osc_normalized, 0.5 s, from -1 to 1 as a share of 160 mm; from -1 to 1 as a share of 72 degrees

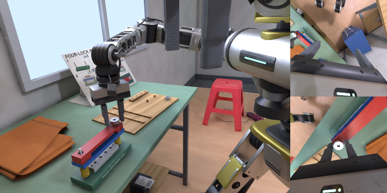R 467 -159 117, 0 0 -100, 95 30 0, 39. L 361 180 382, 0 0 -100, 0 100 0, 110. Base. Camera 462 421 424, -16 -91 -38, -98 20 -7

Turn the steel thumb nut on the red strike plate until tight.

[0.002, 0.002, 0.000, 0.002, 0.006, 0.811, 0.29, 0.000, 0.000, 0.000, 0.000, 0.000, 0.000, -1.00, 0.000, 0.000, 0.000]
